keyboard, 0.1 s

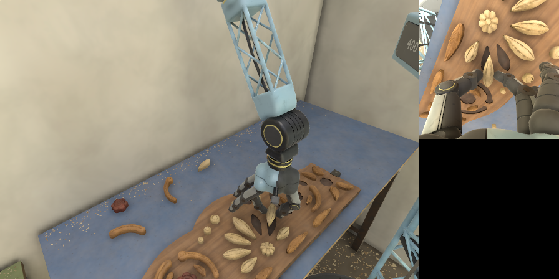R 159 592 491, -1 100 0, -95 -1 32, 22, tips 0 -25 176, 30 109 169, 0 20 178, -30 109 169. Base. Camera 661, -2 56 83, 100 4 0

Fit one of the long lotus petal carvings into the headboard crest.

> f1 s6 j1 x15
